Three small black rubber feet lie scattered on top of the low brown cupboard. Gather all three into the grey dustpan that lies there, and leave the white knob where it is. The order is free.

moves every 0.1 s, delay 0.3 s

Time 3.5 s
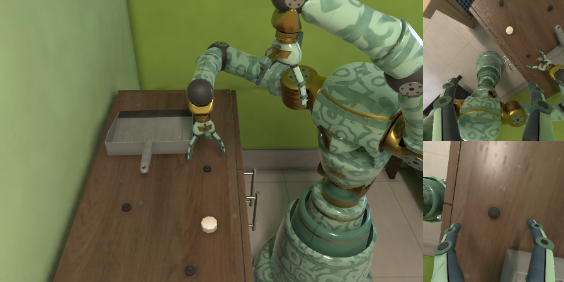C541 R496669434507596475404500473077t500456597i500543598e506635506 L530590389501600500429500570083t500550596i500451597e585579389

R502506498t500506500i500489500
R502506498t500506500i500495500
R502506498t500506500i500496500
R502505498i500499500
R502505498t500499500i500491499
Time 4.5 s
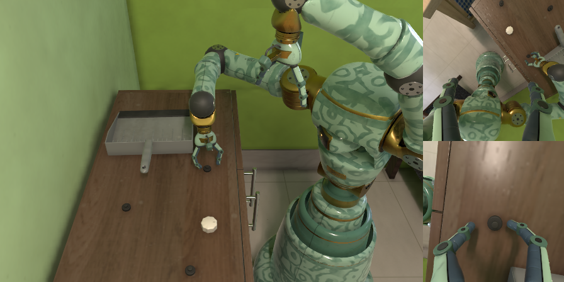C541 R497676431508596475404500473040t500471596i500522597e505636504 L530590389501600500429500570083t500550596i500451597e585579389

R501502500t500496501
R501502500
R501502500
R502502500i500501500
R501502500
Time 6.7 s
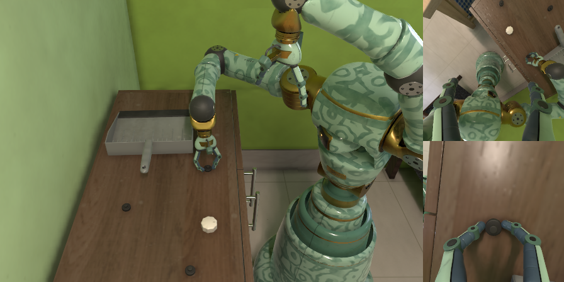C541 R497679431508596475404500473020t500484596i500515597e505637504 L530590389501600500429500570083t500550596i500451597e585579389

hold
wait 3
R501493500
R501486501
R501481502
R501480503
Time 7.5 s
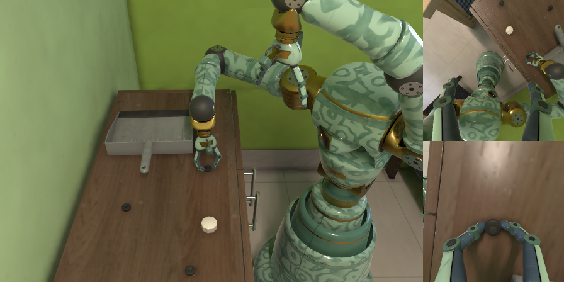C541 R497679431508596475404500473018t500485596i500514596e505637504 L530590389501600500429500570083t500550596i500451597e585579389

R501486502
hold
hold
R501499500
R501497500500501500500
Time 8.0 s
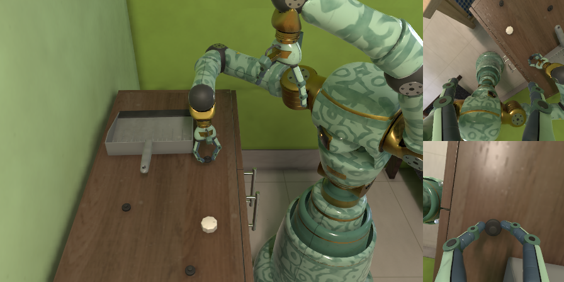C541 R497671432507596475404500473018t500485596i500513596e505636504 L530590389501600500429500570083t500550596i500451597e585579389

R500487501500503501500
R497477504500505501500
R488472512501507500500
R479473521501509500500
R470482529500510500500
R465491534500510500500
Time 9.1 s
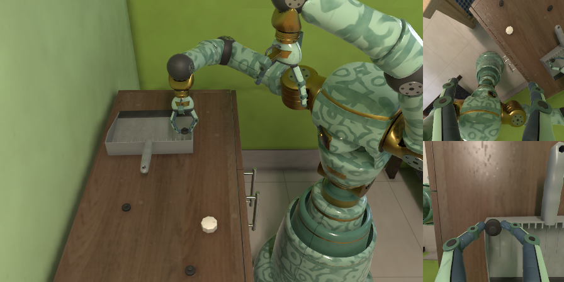C541 R479658447502597474400501495018t500485596i500513596e510632511 L530590389501600500429500570083t500550596i500451597e585579389

R469518530501510500500
R479528521501509501500
R489534511500508501500
R497531505500506500500
R500524501500504500500
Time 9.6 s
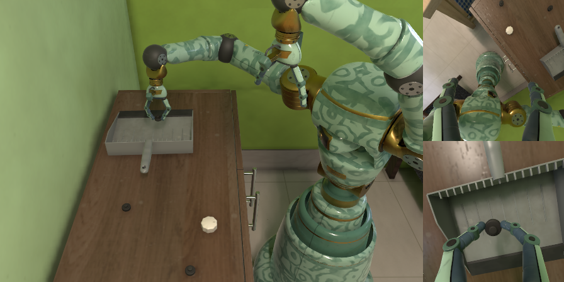C541 R460661464497596474401501513018t500485596i500513596e512631512 L530590389501600500429500570083t500550596i500451597e585579389

R501515500
R502509500500501501500
hold
hold
hold
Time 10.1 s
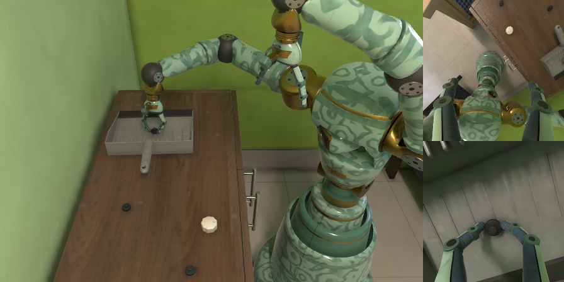C541 R455677468494597475403500524018t500485596i500513596e512632512 L530590389501600500429500570083t500550596i500451597e585579389

R501500499t500501500i500499500
Rt500501500i500500501
Rt500498500i500502500
R501498500t500495500i500505500
R501491500t500490500i500511500
R502481500t500492500i500511500
R502471499500501500500i500507500
R501464495500503500500
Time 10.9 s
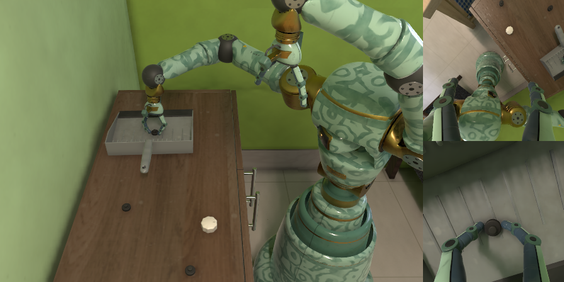C541 R455677468493597475403500525023t500482596i500516596e512632512 L530590389501600500429500570083t500550596i500451597e585579389

R499462484500504500500
R498464471500505500500
R496476459500506500500
R495489451500507500500e473510466
R495496448500506500500e474506463
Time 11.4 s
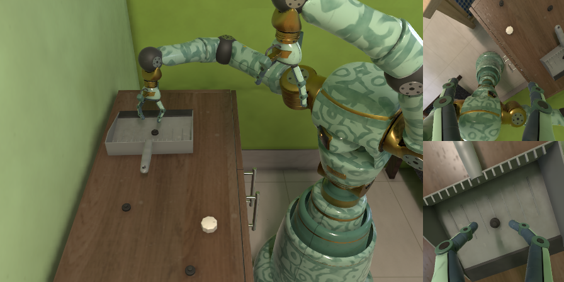C541 R455661464492597475404500529038t500475596i500524596e510632511 L530590389501600500429500570083t500550596i500451597e585579389

R496498448500506500500
R495498448500506501500
R495499447500506500500
R495499448500507500500
R495500448500507501500
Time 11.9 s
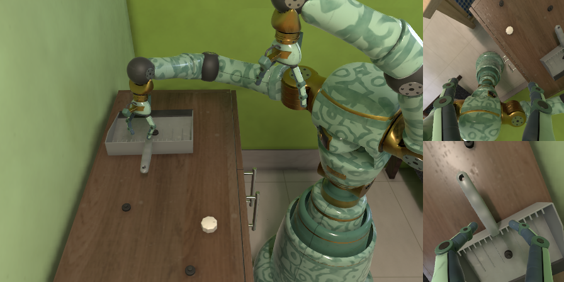C541 R452657440490597476408500539038t500475596i500524596e498636493 L530590389501600500429500570083t500550596i500451597e585579389

R496504449500506501500
R496509452499506500500
R497518463499505500500
R499525476500504501500
R500524488500503501500
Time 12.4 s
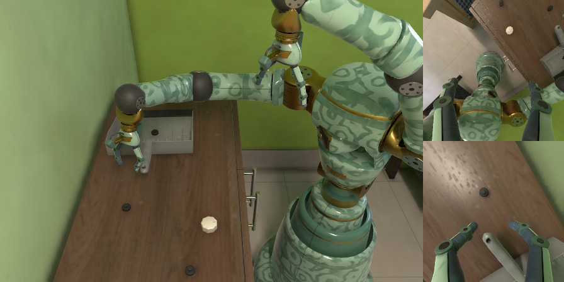C541 R449658409487597478414500551038t500475596i500524596e491637468 L530590389501600500429500570083t500550596i500451597e585579389

R501519495500503500500
R502512498
R502506500
hold
hold
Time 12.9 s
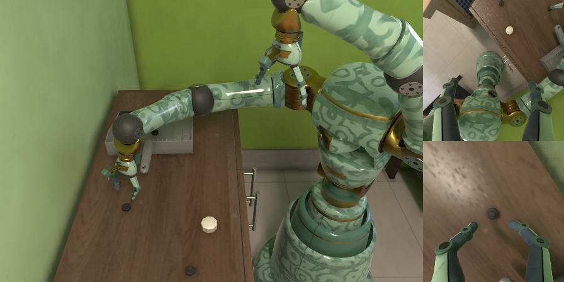C541 R448669399486597479417500556038t500475596i500524596e492641458 L530590389501600500429500570083t500550596i500451597e585579389

R501499500
hold
hold
R501506499
R500513497t500505500i500493499
R500516496t500502500i500498500
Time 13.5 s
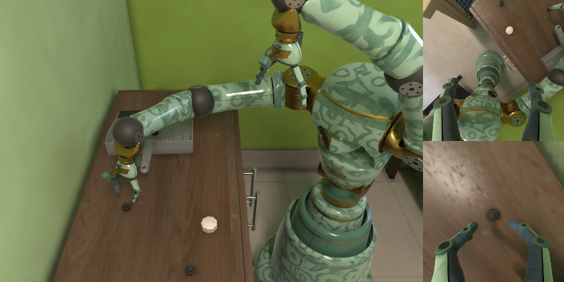C541 R448671399486597479417500557038t500475596i500524596e492642458 L530590389501600500429500570083t500550596i500451597e585579389

R501514497t500505500i500492499
R501510498t500500501i500502501
R501506500t500499500
hold
Rt500499500
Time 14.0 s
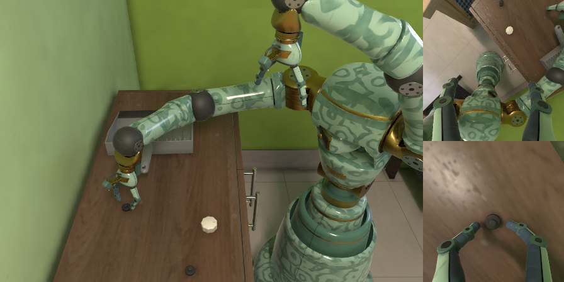C541 R447676398486597479417500557032t500478596i500521596e492645456 L530590389501600500429500570083t500550596i500451597e585579389

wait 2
R502499500t500505500i500495500
R502498500
Rt500505500
Rt500505500i500495500
Rt500503499i500496499
Rt500503500i500498500
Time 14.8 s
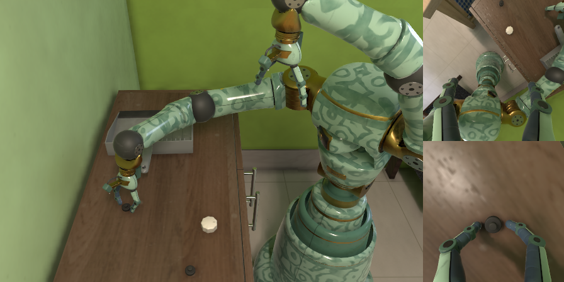C541 R447679398486597479417500557028t500480597i500519597e492645456 L530590389501600500429500570083t500550596i500451597e585579389

Rt500503499i500496499
hold
hold
R502493500
R502486501
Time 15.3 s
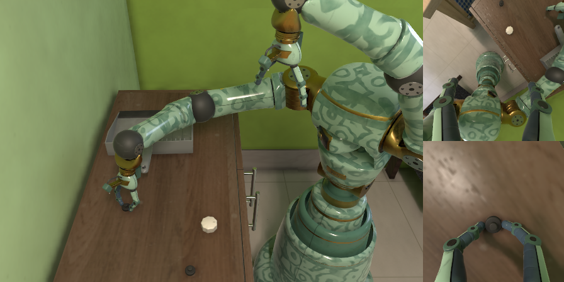C541 R447678398486597479417500556020t500485596i500515597e492645456 L530590389501600500429500570083t500550596i500451597e585579389

R503481502
R503479503e499489500
R503486502
R502494501
hold
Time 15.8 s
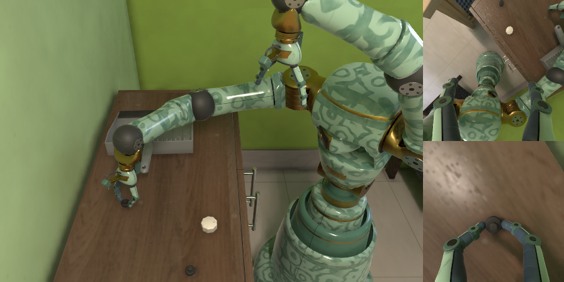C541 R447674398486597479417500557019t500485596i500515597e492644456 L530590389501600500429500570083t500550596i500451597e585579389

hold
R502493510
R503486523
R503481535
R503478542
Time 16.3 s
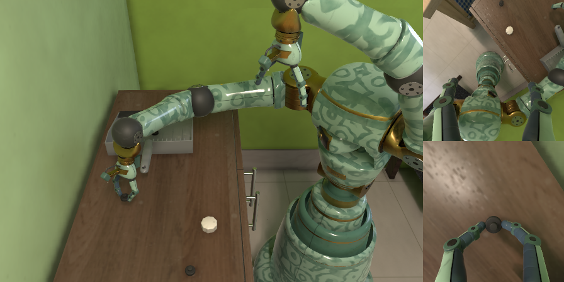C541 R447670399486597479417500557019t500485596i500515597e492641457 L530590389501600500429500570083t500550596i500451597e585579389

R503479547
R503482551
R503488554
R503492555
R503496555
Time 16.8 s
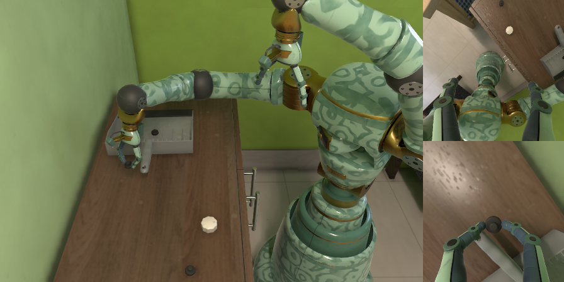C541 R448660420485597478418500557019t500485596i500515597e492639473 L530590389501600500429500570083t500550596i500451597e585579389

R503500555
R503507553
R503515548
R503526535
R502534520
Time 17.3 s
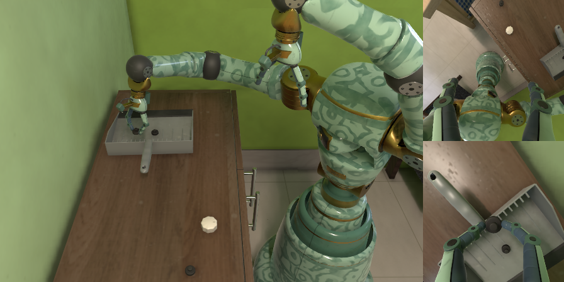C541 R448659450486597478417500556019t500485596i500515597e500637496 L530590389501600500429500570083t500550596i500451597e585579389

R502533508
R502526502
R501517500
R501509500
hold
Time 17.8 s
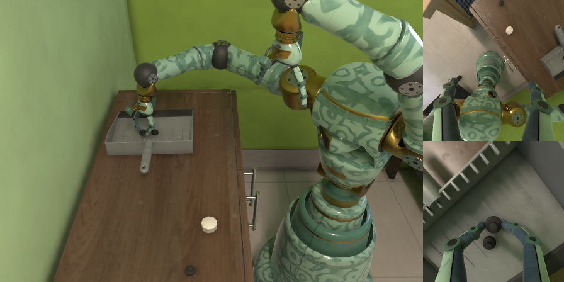C541 R449674463486597479417500556019t500485596i500515597e507634507 L530590389501600500429500570083t500550596i500451597e585579389

R502500500
hold
hold
R501499500t500501500i500497499
Ri500499500
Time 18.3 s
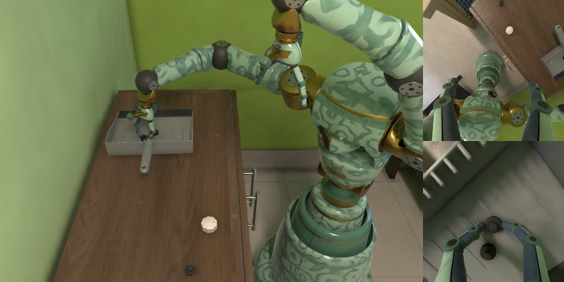C541 R449678463486597479417500556019t500485596i500515597e508635508 L530590389501600500429500570083t500550596i500451597e585579389

Rt500499500i500501500
R501497500t500497500i500504500
R501490500t500495500i500506500
R502481499t500492500i500509500
R502471499
R503463496
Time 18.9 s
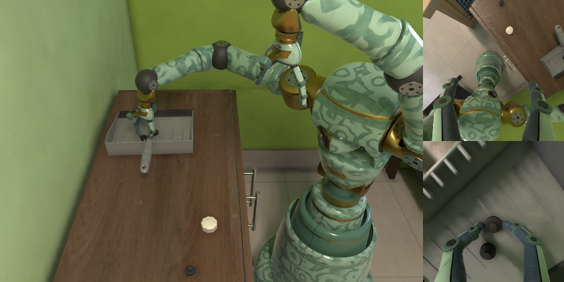C541 R449677463486597479417500556022t500483596i500516597e507635508 L530590389501600500429500570083t500550596i500451597e585579389

R507461484i500502500
R512465471
R516477460
R519489453e484503479
R520496450
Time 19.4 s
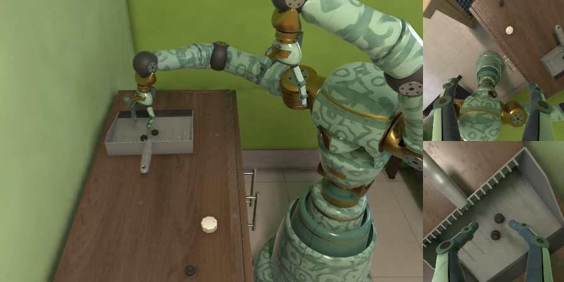C541 R450660458486597479417500556037t500476596i500524597e506634506 L530590389501600500429500570083t500550596i500451597e585579389

R521498450
R521501449
R520502449
R520503450
R520505451
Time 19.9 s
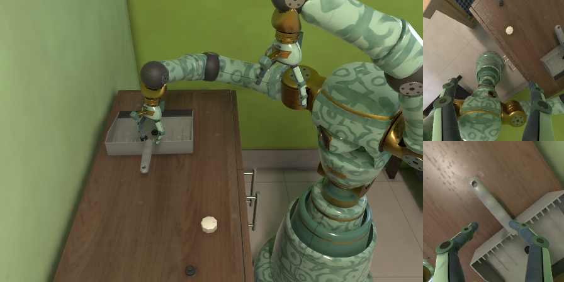C541 R460656433485597479417500556037t500476596i500524597e498636494 L530590389501600500429500570083t500550596i500451597e585579389

R520507451
R520509451e494504460
R520510451e496502458
R519510451
R519510451
